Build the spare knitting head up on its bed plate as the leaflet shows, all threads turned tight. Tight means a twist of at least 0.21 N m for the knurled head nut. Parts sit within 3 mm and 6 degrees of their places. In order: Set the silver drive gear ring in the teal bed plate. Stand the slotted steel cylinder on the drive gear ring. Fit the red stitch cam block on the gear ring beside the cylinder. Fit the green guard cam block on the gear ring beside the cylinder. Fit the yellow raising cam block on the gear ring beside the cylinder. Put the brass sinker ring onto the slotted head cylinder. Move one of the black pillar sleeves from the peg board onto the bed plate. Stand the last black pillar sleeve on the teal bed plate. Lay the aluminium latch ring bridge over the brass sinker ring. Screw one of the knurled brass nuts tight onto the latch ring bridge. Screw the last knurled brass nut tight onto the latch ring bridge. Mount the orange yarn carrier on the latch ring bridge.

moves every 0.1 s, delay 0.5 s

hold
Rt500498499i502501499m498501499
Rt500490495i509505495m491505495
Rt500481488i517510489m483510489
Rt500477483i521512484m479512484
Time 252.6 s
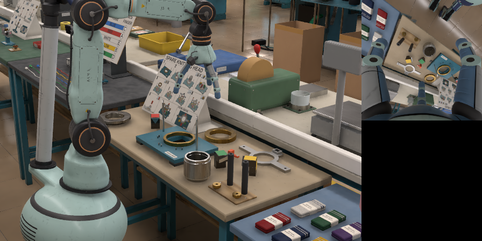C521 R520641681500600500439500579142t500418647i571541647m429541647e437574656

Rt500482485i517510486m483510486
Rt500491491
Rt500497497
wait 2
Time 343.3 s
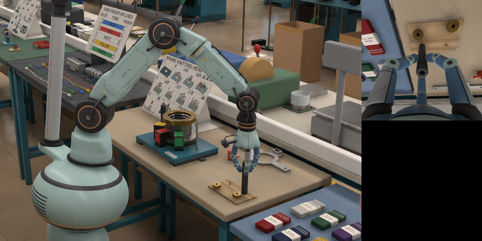C521 R558714680500600500500500600019t500483646i515509647m485509646e491597695

Rt500524485i468481474m530484477
R500498500
R500489500
R499478501
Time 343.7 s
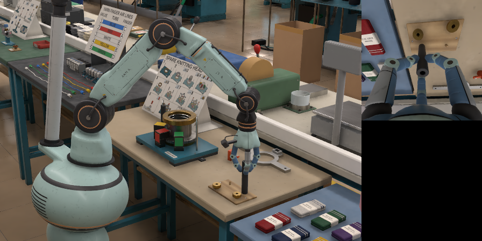C521 R558714680500600500500500600014t500486645i514508646m487507645e491597695

R496470507
R492467517500499500500
R486469531500497500500
R481473542500495500500
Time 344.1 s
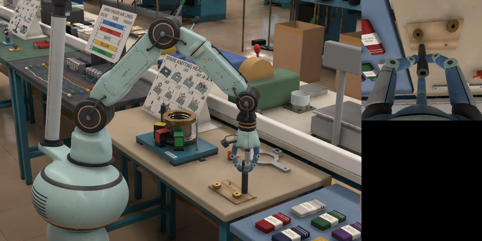C521 R558710680500600500500500600014t500486645i514508646m487507645e490597695

R478475547500495501500
R477477548500495501500
R477478549501495500500
R477478549501495500500i469480474m530485477
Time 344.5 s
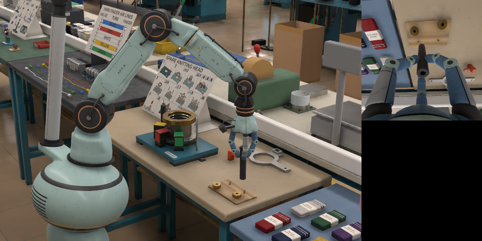C521 R555698687500600500498500600014t500486645i514508646m487507645e482590699

R477478550501495501500
R477478550501495501500
R477479549501494501500
R477480549500494501500
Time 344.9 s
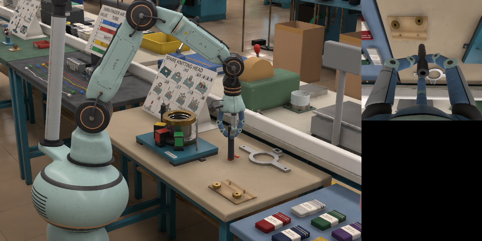C521 R545688708501600499490501600014t500486645i514508646m487507645e468583706

R477481551500495501500
R477482551501495501500
R478483549501495501500
R480486545501495500500
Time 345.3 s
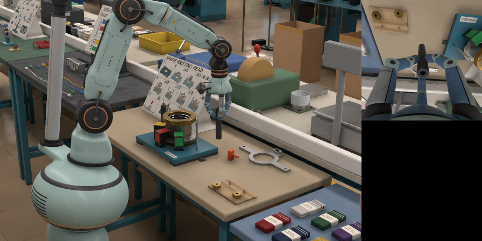C521 R535678729501600499482501598014t500486645i514508646m488507645e458579710

R484492534
R490498522501498501500
R496501511
hold
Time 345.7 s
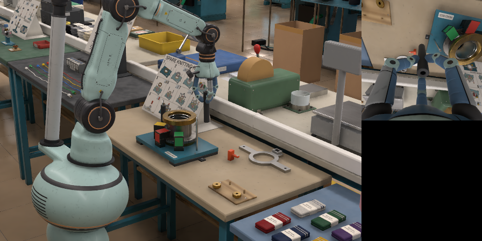C521 R525670751500600499475501597014t500486645i514508646m488507645e453578712

hold
hold
hold
R498503498501500501500
